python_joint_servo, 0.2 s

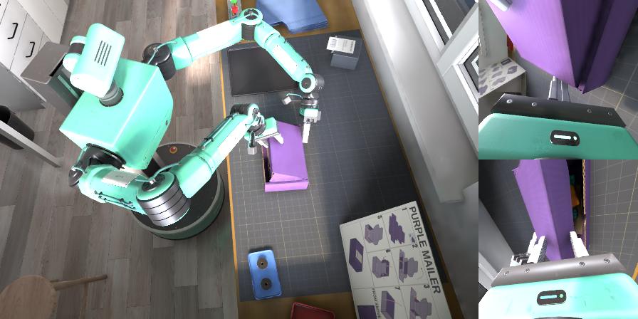R joints 122 6 -112 100 95 -58 -19, 572 101 136, 41 16 -90, -83 -34 -44, 49. L joints 85 51 -89 89 128 -53 40, 675 183 67, 15 -77 -63, -24 59 -77, 0. Torso joints 478. Base. Camera 700 -398 1101, -21 37 -90, 94 33 -8
right.servo_j([2.135, 0.113, -1.960, 1.737, 1.650, -1.020, -0.337])
right.gripper.move(0.049)
left.servo_j([1.491, 0.894, -1.550, 1.546, 2.233, -0.916, 0.699])
left.gripper.move(0.000)
torso.move(0.478)
base.move(0.000, 0.000, 0.000)

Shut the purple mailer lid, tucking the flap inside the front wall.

right.servo_j([2.156, 0.115, -2.017, 1.845, 1.435, -0.938, -0.123])
right.gripper.move(0.048)
left.servo_j([1.490, 0.893, -1.550, 1.545, 2.235, -0.919, 0.698])
